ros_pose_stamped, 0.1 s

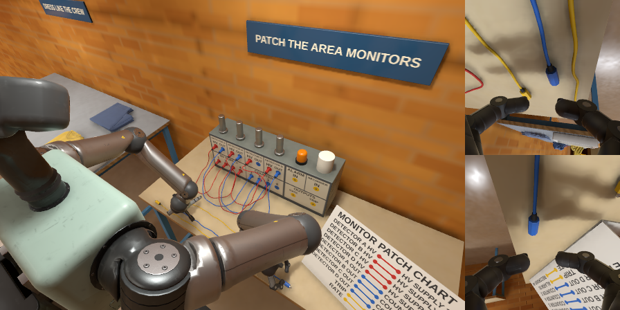R 424 -319 56, 19 -55 -81, 98 14 13, 26, tips 0 -23 129, 23 103 129, 0 21 131, -23 102 129. L 442 268 49, 27 52 -81, -95 30 -12, 27, tips 0 23 129, 23 -101 130, 0 -22 130, -23 -103 129. Base. Camera 35 -467 1071, 56 48 -68, 59 -80 -9
right_pose: {position: {x: 0.4240, y: -0.3193, z: 0.0557}, orientation: {x: 0.638, y: 0.707, z: -0.148, w: 0.267}}
right_gripper: {position: 0.0263}
right_thumb: {thumb_x: 0.0000, thumb_y: -0.0226, thumb_z: 0.1285}
right_index: {index_x: 0.0230, index_y: 0.1028, index_z: 0.1285}
right_middle: {middle_x: 0.0000, middle_y: 0.0214, middle_z: 0.1307}
right_ring: {ring_x: -0.0230, ring_y: 0.1023, ring_z: 0.1292}
left_pose: {position: {x: 0.4416, y: 0.2681, z: 0.0486}, orientation: {x: -0.577, y: 0.756, z: 0.134, w: 0.278}}
left_gripper: {position: 0.0268}
left_thumb: {thumb_x: 0.0000, thumb_y: 0.0228, thumb_z: 0.1287}
left_index: {index_x: 0.0230, index_y: -0.1013, index_z: 0.1305}
left_middle: {middle_x: 0.0000, middle_y: -0.0216, middle_z: 0.1305}
left_ring: {ring_x: -0.0230, ring_y: -0.1028, ring_z: 0.1289}
base: {forward: 0.0000, left: 0.0000, turn_left: 0.000}

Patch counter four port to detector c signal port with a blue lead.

right_pose: {position: {x: 0.4259, y: -0.3190, z: 0.0457}, orientation: {x: 0.656, y: 0.690, z: -0.156, w: 0.262}}
right_gripper: {position: 0.0265}
right_thumb: {thumb_x: 0.0000, thumb_y: -0.0224, thumb_z: 0.1285}
right_index: {index_x: 0.0230, index_y: 0.1036, index_z: 0.1278}
right_middle: {middle_x: 0.0000, middle_y: 0.0207, middle_z: 0.1306}
right_ring: {ring_x: -0.0230, ring_y: 0.1031, ring_z: 0.1284}
left_pose: {position: {x: 0.4425, y: 0.2683, z: 0.0460}, orientation: {x: -0.579, y: 0.755, z: 0.134, w: 0.278}}
left_gripper: {position: 0.0272}
left_thumb: {thumb_x: 0.0000, thumb_y: 0.0225, thumb_z: 0.1288}
left_index: {index_x: 0.0230, index_y: -0.1029, index_z: 0.1294}
left_middle: {middle_x: 0.0000, middle_y: -0.0218, middle_z: 0.1302}
left_ring: {ring_x: -0.0230, ring_y: -0.1027, ring_z: 0.1284}
base: {forward: 0.0000, left: 0.0001, turn_left: 0.000}
